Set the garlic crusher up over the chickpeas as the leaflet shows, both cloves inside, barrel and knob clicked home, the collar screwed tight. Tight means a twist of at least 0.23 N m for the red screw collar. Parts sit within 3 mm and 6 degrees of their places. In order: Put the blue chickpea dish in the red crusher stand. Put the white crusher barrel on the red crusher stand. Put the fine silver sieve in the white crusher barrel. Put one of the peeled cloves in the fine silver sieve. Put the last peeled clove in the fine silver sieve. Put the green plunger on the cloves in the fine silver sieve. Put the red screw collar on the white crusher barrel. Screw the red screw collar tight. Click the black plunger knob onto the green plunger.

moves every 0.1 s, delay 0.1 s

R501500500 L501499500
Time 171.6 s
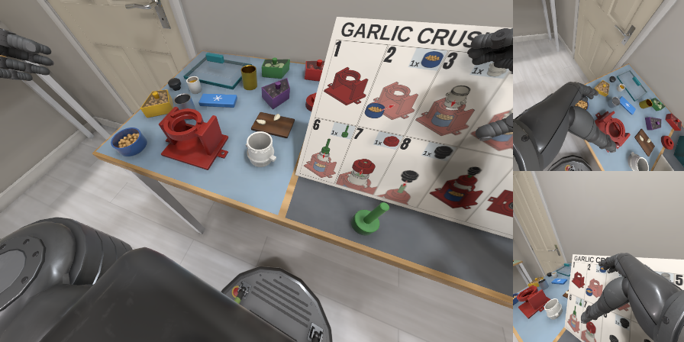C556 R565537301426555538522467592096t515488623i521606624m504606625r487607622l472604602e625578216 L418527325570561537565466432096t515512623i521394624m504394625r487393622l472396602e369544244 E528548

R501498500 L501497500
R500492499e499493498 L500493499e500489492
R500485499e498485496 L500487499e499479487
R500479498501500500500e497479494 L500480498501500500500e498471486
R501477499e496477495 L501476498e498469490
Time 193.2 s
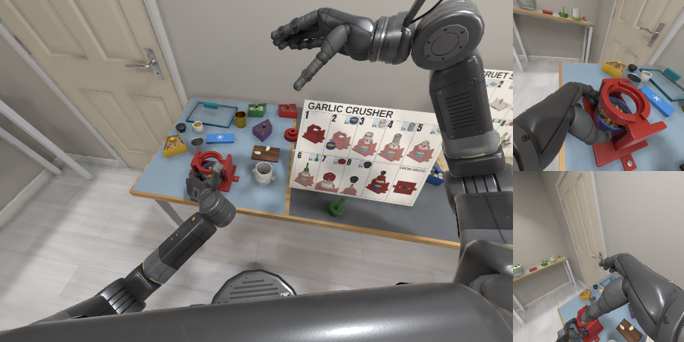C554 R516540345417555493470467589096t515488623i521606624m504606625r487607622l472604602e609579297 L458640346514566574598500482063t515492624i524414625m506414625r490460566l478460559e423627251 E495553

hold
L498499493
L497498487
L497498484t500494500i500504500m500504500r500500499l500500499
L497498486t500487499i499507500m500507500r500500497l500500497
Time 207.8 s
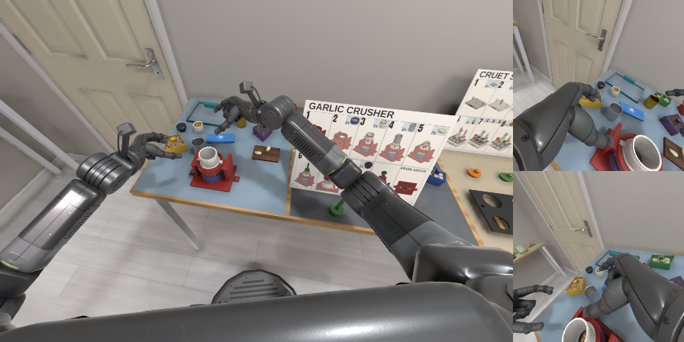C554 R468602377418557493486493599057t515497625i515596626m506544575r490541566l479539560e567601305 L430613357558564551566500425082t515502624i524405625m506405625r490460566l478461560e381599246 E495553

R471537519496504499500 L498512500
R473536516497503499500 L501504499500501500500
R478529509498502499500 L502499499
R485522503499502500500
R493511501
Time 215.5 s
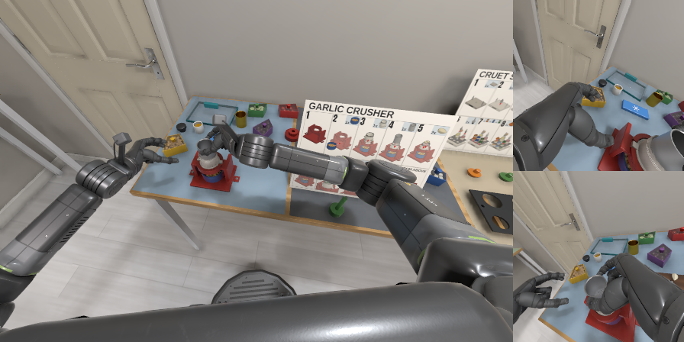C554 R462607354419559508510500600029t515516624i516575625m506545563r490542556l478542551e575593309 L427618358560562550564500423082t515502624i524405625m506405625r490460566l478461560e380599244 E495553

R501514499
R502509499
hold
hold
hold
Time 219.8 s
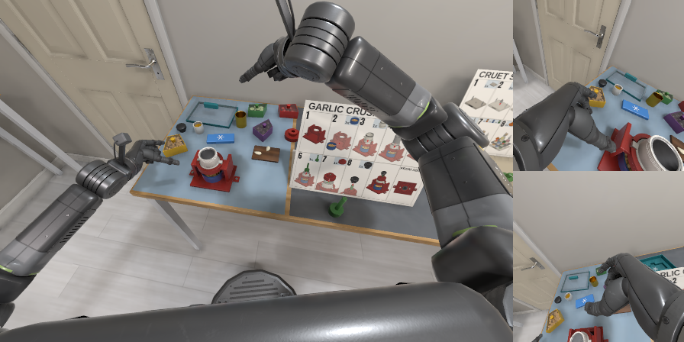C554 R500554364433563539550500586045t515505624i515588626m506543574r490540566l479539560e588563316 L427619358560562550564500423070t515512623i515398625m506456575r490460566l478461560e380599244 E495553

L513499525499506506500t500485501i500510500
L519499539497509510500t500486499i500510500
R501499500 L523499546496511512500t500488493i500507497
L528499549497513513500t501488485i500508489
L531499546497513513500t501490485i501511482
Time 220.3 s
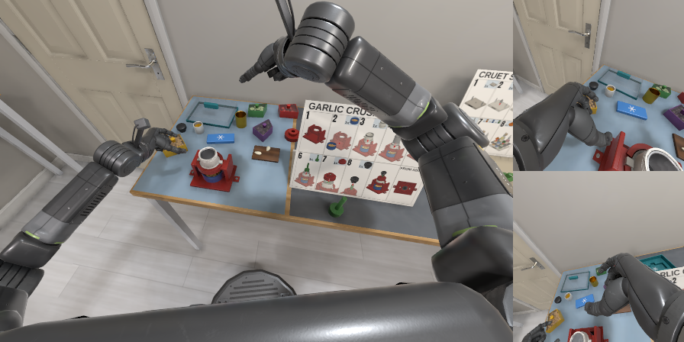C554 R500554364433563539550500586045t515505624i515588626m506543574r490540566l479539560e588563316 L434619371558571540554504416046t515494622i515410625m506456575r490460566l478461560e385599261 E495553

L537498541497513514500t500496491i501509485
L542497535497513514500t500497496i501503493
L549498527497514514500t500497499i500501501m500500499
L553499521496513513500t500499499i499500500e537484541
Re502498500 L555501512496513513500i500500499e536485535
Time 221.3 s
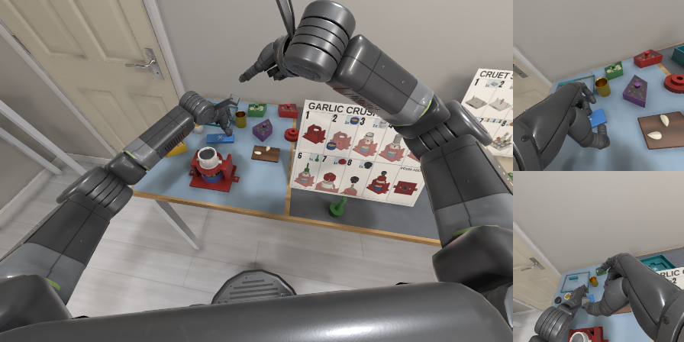C554 R500554363433563539550500586045t515505624i515588626m506543574r490540566l479539560e588561315 L480623391529595508505507400029t516484607i516423608m506456574r490460566l478461560e419588300 E495553

L546518475497512512500
L540520478497511510500
L527521485498507507500
L514521492499504503500
L504513496
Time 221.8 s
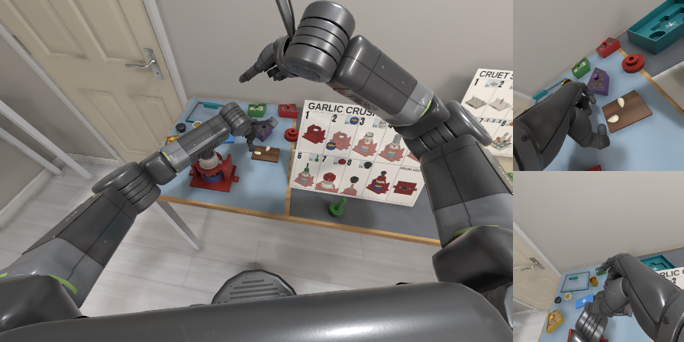C554 R500554363433563539550500586045t515505624i515588626m506543574r490540566l479539560e587562315 L500633381511599499484501401029t516484607i516423608m506456574r490460566l478461560e432589303 E495553

L500505498500500500500
L499499499
hold
hold
hold
L498498499
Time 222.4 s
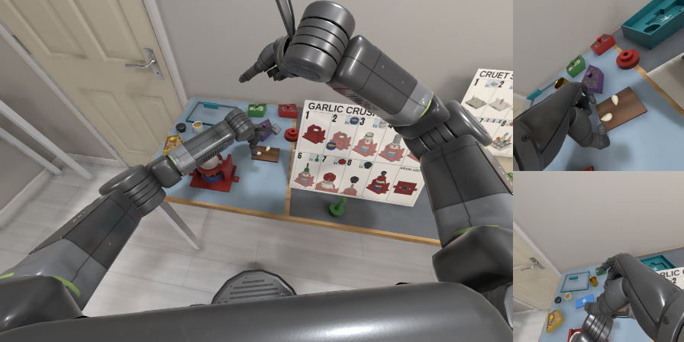C554 R500554363433563539550500586045t515505624i515588626m506543574r490540566l479539560e588562315 L502637380510599498484500401029t516484607i516423608m506456574r490460566l478461560e434590302 E495553

hold
hold
L499499499
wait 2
L500506499500502500500t501495500i501505500
L500513499500504500500
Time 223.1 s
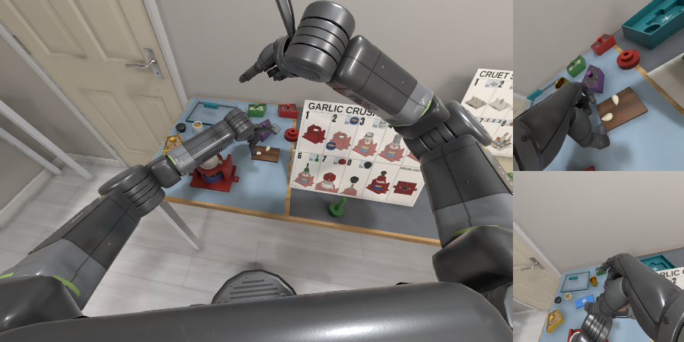C554 R500554363433563539550500586045t515505624i515588626m506543574r490540566l479539560e588562315 L501637380510599498483500401029t516483607i516423608m506456574r490460566l478461560e434590302 E495553

L501516498500505500500i500505500
L501514498500504499500t500497500i500505500
L501513498500503499500i501505500
L501512499i501505500
L501511499t500497500i500505500
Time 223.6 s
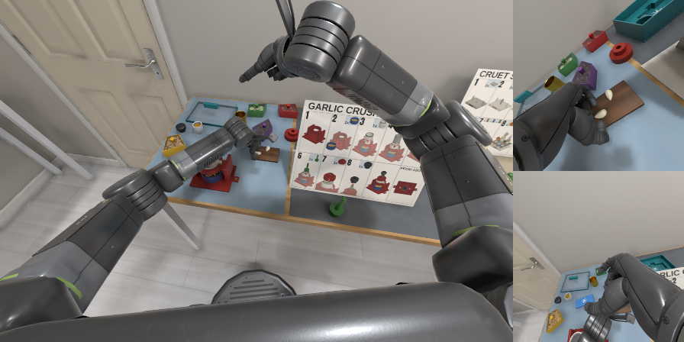C554 R500554363433563539550500586045t515505624i515588626m506543574r490540566l479539560e588562315 L502645380510599497477500403018t517477607i517432608m506457574r490460566l478461560e435593301 E495553

L501509499t500497500i500505500
L500505498t501496500i501505500
Lt501496500i501505500
Lt501496500i501505500
Lt500496500i500505500
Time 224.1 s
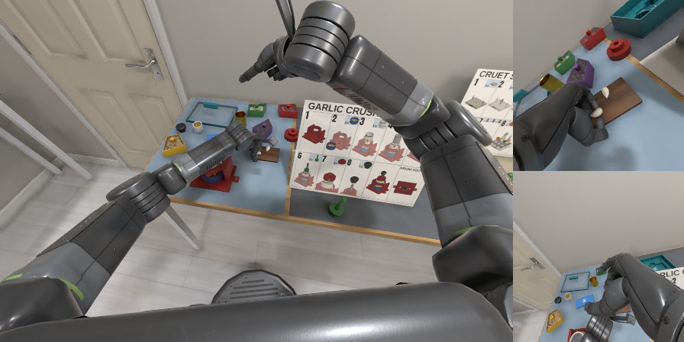C554 R500554363433563539550500586045t515505624i515588626m506543574r490540566l479539560e588562316 L502648380510599497477500403010t517472607i518439608m506457574r490460566l478461560e436594300 E495553

Lt500496500i500505500
Lt500496500i500505500
Lt500500499i500502499
Lt501498498i501503497m500500497r500500497l501499498
L499501499
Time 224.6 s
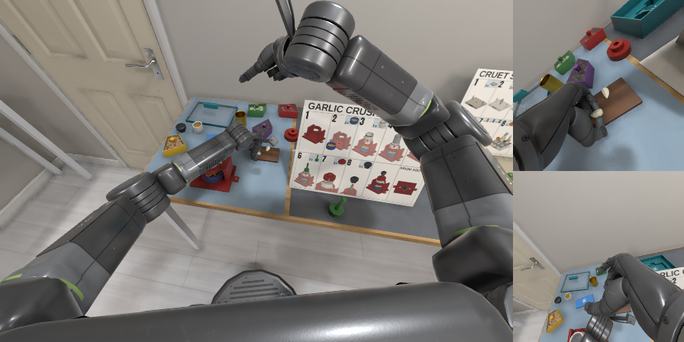C554 R500554363433563539550500586045t515505624i515588626m506543574r490540566l479539560e588562315 L502648380510599498477500403005t517469606i518443608m506457573r490460566l479461560e436594300 E495553

Lt501496499i501504499m500500497r500500497l501500497
L499497499t500497499m500500497r500500497l500500497
L499487500m500500497r500500497e496493504
L496476502i500505498m500500497r500500497l500500498
L487466507m500500497r500499497l500499498
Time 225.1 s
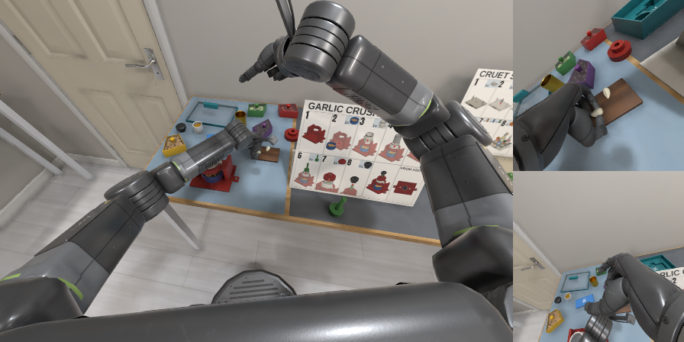C554 R500554363433563539550500586045t515505624i515588626m506543574r490540566l479539560e588562315 L502646380510599497477500403003t518467606i519442609m506457568r490460561l479460555e435593301 E495553

L476464513500501500500
L466464519m500499498l500499498
L462467521r499499499
L459469521500501500500
L457472517
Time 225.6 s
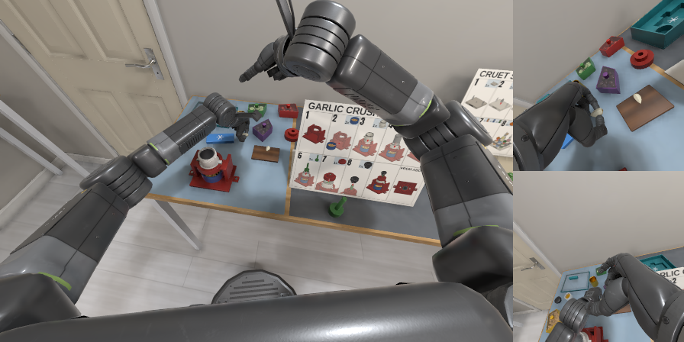C554 R500554363433563539550500586045t515505624i515588626m506543574r490540566l479539560e588561315 L488629388510599497476500403004t518467606i518442609m506456565r490459558l478459553e428585304 E495553

L453477505
L452485489500501500500e460495488
L456489473
L466490461
L481489453
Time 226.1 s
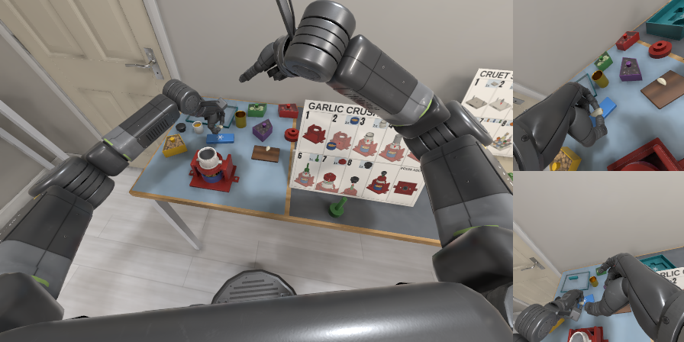C554 R500554363433563539550500586045t515505624i515588626m506543574r490540566l479539560e588561315 L465620385510599498474500403004t518467606i518442609m506456565r490458558l478459552e411581300 E495553

L492487448499501500500
L500486448
L502488451499501500500t499499499r500499499
L502499463
L501511479
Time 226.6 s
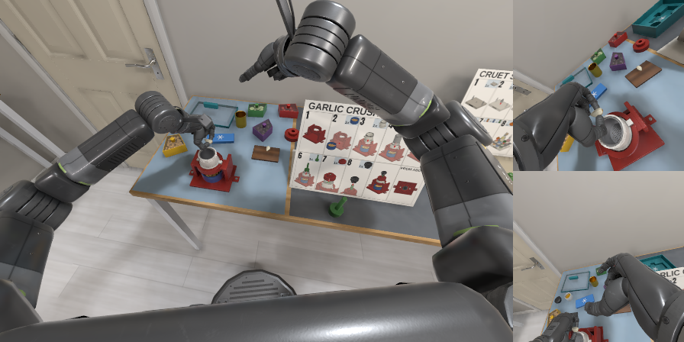C554 R500554363433563539550500586045t515505624i515588626m506543574r490540566l479539560e588562316 L462614360510599498473500404004t518467606i518442609m506456565r490458557l478459552e394583287 E495553

L501511491
Li501506496
hold
hold
hold
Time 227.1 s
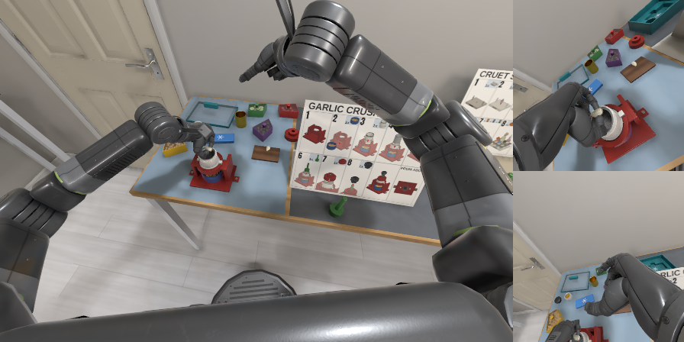C554 R500554364433563539550500586045t515505624i515588626m506543574r490540566l479539560e588562315 L462618357510599497473500404004t518468606i518443608m506456565r490458557l478459552e392585284 E495553

hold
L501499499
L502499499
hold
hold
hold
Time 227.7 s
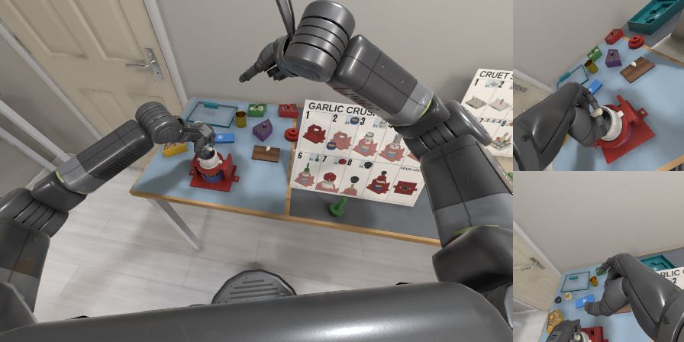C554 R500554363433563539550500586045t515505624i515588626m506543574r490540566l479539560e588562316 L462618357510599497473500404004t518468606i518443608m506456565r490458557l478459552e392585284 E495553

Ri500501500
Rt500496500i500505500
Rt500490501i500511500
Rt500485499i500514498
Rt500488498i500511498
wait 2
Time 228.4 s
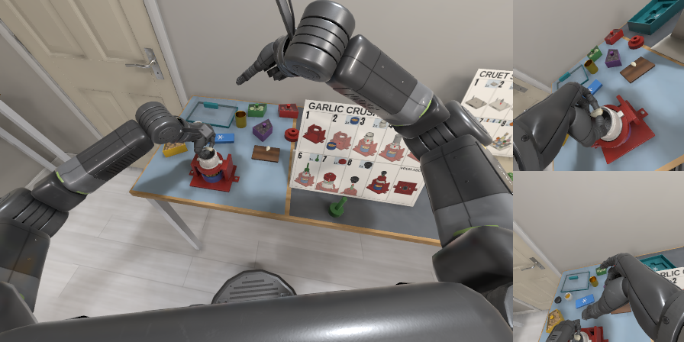C554 R500554363433563539550500586067t515491624i515604624m506543574r490540566l479539560e588562316 L462618357510599497473500404004t518468606i518443608m506456565r490458557l478459552e392585284 E495553

hold
hold
R493505507499503500500t500510501i500495501 L500501499t500499500i501503499
R484512516497507499500t500515501i500489502 L500502499t501500500i500501500
R475519525495512498500t500515498i500488501 Lt500501500i500499500
R470522530494514497500t500512492i500487495 Lt500502500i500498500
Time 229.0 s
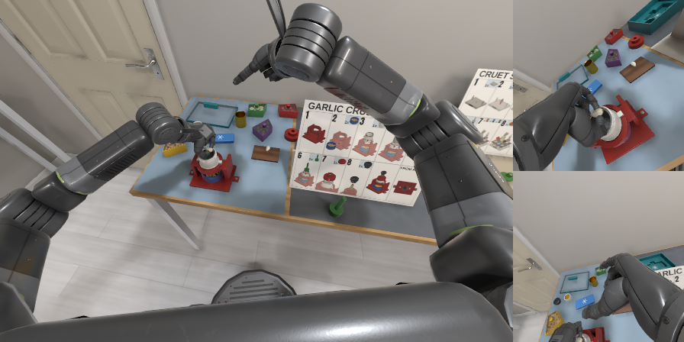C554 R497556367435564540554502584059t515498624i515599625m506543574r490540566l479539560e583562318 L462618357510599497473500404004t518468607i519442608m506456565r490458557l478459552e391585284 E495553

R467525532494515497500t501513483i500488489e448498511 Lt499503500i499497500
R467525533494516497500i501488483e445495508 L500499499t499503500i499497500
R468525533494516497500t500504492i500497493e442494504 L500489499t499508500i498488501m500501504r500502502l500501502e498492503
R469525533494516497500t499502497i500497494e439494500 L499477499t500506500i498486501m500500506r500501504l500501504
R477529532494517497500t500502500i500498500m500500499e444491496 L494470500501497497500t500502499i499492500m500500506l500501503
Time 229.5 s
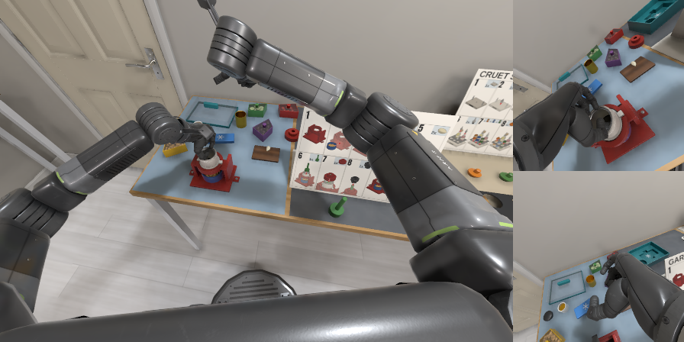C554 R481570384450573548574507567031t516515608i516579611m506543574r490540566l479539560e557561322 L462617357510599497473499404013t517474607i518437607m506456566r490458558l478460553e392584284 E495553

R488534530494517497500t500501499i500499497m500501500e451483495 L488473499502492493500i500499500m500500505r500500502
R506538523494517497500t500502499i500499499m500500499e468486495 L483481498503488490500i500502500r500500502l501500502
R521540513494517497500t500506499i500495499m500500498r500500498l500501498e483489497 L481492497502486488500m500500502r500500502
R530540498494517497500t500499500i500500499m500500501r500500501l500501500e497500499 L481498498502486487500r500500502
R532538487494516497500i500501499m500500501r500500501e505511500 L481500499503486487500m500500501r500500502l500500502
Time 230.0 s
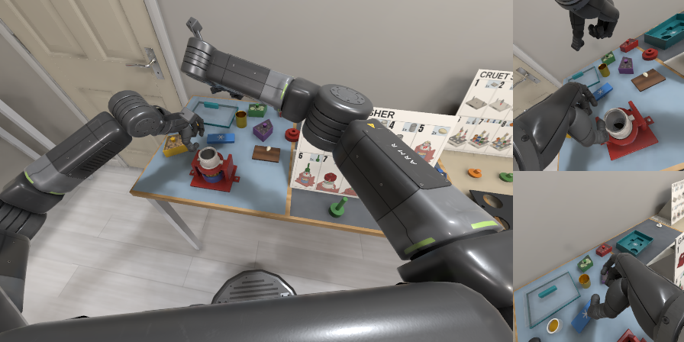C554 R479589397470581550591508541026t516519606i516576608m506544573r490540565l479539559e537555320 L456607357523597502488505401018t517476606i517430608m506456573r490459562l479460557e386581279 E495553

R531539481493515497500r500500501l500500501e507518500 L481501498503485488500r500500502
R531538481493516497500 L480502497503485488500r500500502
R531538481494516497500 L480501498503485487500l501500501
R531539481494515497500 L480502498503485487500r500501501
R532539481493515497500 L481502498503485487500
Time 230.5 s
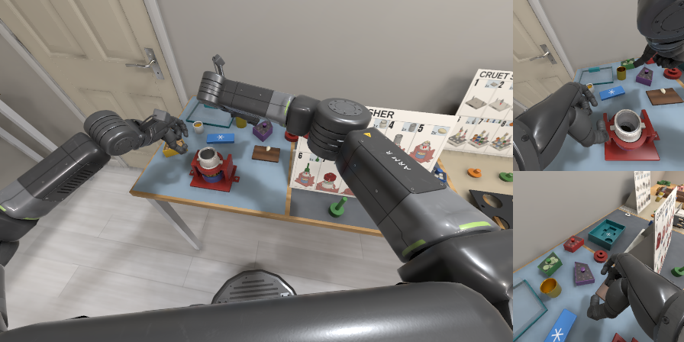C554 R495610390488587547599506513029t516517607i516577607m506544574r490540566l479540560e541563320 L446607357542589516516510402018t517476606i517430608m506456574r490459565l478461559e379584266 E495553

R531539481493516497500 L481502497503486487500
R529538484494515497500 L481502497503486487500
R526537488495513497500e499516495 L481502497503485488500
R518532495496508498500 L482501498503485488500
R510525502 L482502498503485487500
